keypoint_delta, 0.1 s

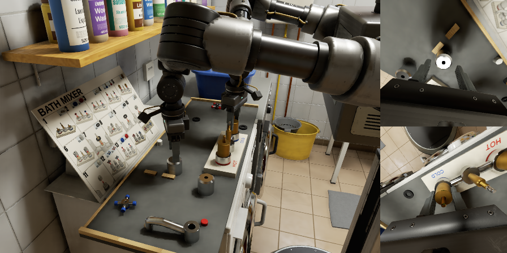R 148 466 892, 0 100 0, -54 0 -84, 37. L -52 470 725, 0 100 0, -20 0 98, 61. Base. Camera 1407, 0 47 88, 100 1 0

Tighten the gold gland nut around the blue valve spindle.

R500500500511500473488500528 L500500500500499500501499500 B500500500
